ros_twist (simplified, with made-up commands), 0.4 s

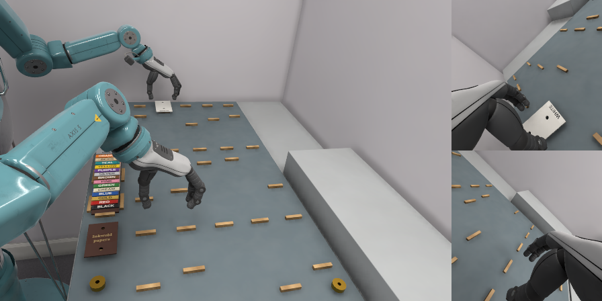R 461 -162 104, 0 0 -100, 100 0 0, 65, tips 16 7 124, 22 87 126, 4 87 125. L 497 442 62, 0 0 -100, -100 0 0, 65, tips 16 -7 125, 21 -87 125, 4 -87 125. Base. Camera 413 -629 512, 26 81 -52, 97 -24 10

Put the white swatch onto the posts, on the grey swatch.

right_twist: {linear: {x: 0.000, y: 0.000, z: 0.000}, angular: {x: 0.00, y: 0.00, z: 0.00}}
right_gripper: {position: 0.065}
right_thumb: {thumb_x: 0.000, thumb_y: 0.000, thumb_z: 0.000}
right_index: {index_x: 0.000, index_y: 0.000, index_z: 0.000}
right_middle: {middle_x: 0.000, middle_y: 0.000, middle_z: 0.000}
left_twist: {linear: {x: 0.001, y: -0.001, z: -0.040}, angular: {x: 0.00, y: 0.00, z: 0.00}}
left_gripper: {position: 0.065}
left_thumb: {thumb_x: 0.000, thumb_y: 0.000, thumb_z: 0.000}
left_index: {index_x: 0.000, index_y: 0.000, index_z: 0.000}
left_middle: {middle_x: 0.000, middle_y: 0.000, middle_z: 0.000}
cmd_vel: {linear: {x: 0.000, y: 0.000}, angular: {z: 0.000}}
